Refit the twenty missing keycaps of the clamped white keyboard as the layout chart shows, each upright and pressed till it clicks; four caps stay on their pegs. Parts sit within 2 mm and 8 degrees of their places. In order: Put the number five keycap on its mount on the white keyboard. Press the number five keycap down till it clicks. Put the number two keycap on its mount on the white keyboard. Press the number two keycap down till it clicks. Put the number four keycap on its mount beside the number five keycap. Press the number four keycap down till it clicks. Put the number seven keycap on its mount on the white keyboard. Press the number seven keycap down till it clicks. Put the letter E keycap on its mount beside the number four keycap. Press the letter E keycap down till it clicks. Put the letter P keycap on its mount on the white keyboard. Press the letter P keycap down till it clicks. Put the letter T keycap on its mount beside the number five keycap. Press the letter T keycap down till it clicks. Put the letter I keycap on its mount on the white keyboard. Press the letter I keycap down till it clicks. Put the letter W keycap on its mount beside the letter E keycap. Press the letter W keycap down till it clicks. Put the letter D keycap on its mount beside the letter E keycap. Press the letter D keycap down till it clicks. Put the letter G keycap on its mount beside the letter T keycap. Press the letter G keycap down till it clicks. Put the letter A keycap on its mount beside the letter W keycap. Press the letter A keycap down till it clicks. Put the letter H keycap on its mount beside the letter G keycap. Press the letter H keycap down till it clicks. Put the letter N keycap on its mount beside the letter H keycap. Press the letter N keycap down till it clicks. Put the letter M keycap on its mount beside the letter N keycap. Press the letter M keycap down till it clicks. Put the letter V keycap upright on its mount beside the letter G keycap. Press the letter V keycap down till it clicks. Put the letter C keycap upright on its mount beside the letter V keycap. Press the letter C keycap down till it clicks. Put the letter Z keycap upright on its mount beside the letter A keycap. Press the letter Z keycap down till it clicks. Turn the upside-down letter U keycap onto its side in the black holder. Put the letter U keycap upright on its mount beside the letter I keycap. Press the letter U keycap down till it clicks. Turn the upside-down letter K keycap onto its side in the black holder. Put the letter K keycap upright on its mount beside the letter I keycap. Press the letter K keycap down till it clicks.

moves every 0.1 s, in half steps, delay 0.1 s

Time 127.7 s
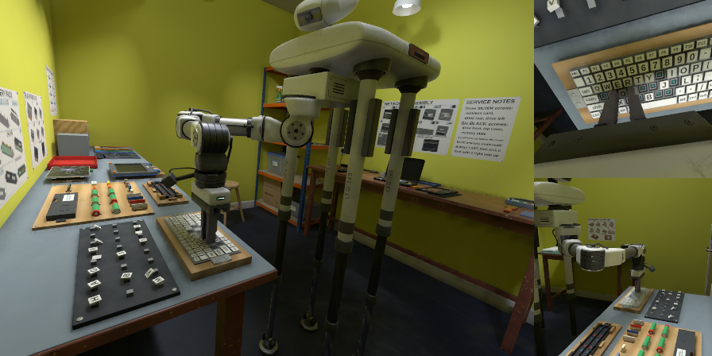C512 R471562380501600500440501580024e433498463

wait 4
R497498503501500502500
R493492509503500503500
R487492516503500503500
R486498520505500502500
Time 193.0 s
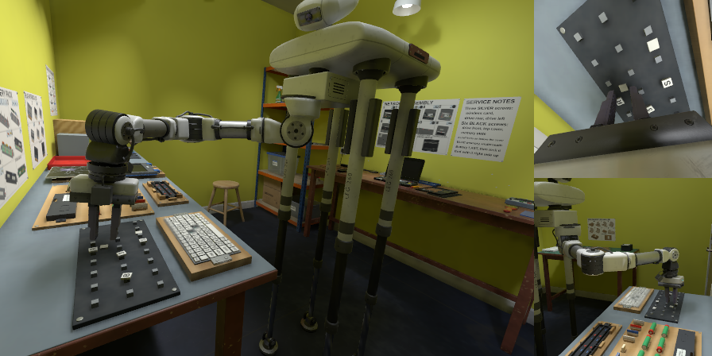C512 R417561369489599493594512531025e433503463

R503498501469560525500
R503500501464558522500
R503498501461556521500
R503498501458556520500
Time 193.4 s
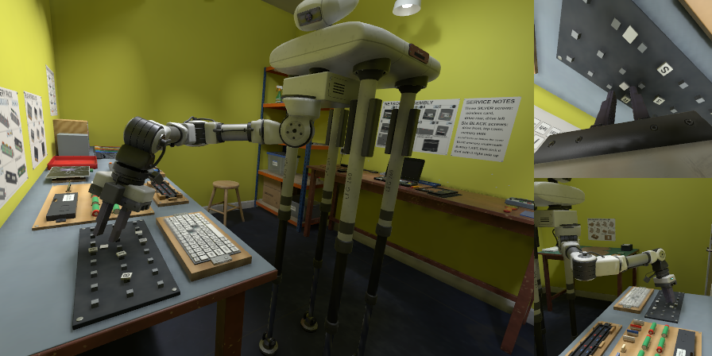C512 R418561369468593481594530486025e434507471

R505498502455554517500e518560530
R505500502451552516500
R503498503448550515500
R503498501445548514500
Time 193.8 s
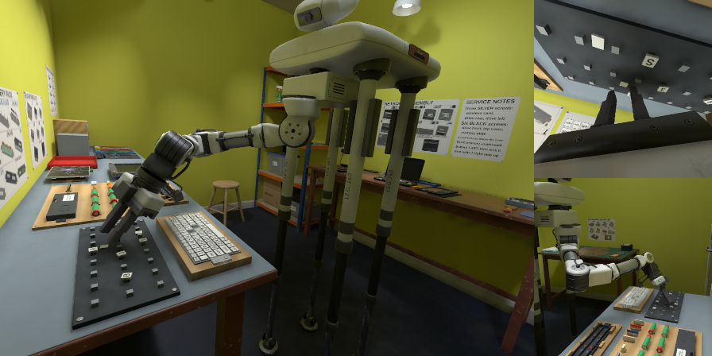C512 R419560370448580470578529444025e438518477

R503498501447542512500
R501498502454532509500e530558517
R500498500466522506500e493474511
R499502498476516505500e458386497
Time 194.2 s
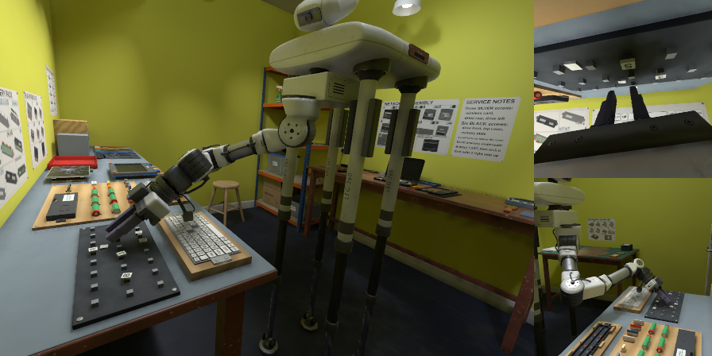C512 R420559370433563461556508417025e444533481

R492514495486508503500e454368485
R486526492e470406477
R485526493e484448480
R492516495500500500500e490468485
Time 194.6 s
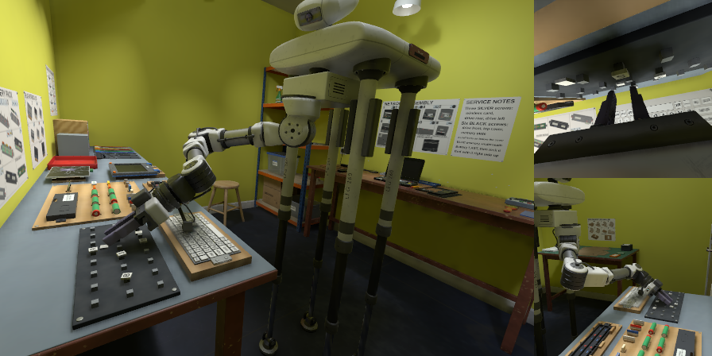C512 R418562369429557459549500413025e437513479

hold
hold
hold
R500500500
hold
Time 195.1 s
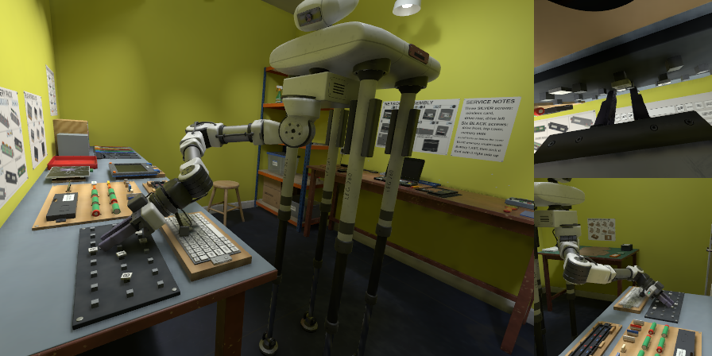C512 R417564369429557459549500413025e436509477

hold
R500500500500500500485
hold
hold
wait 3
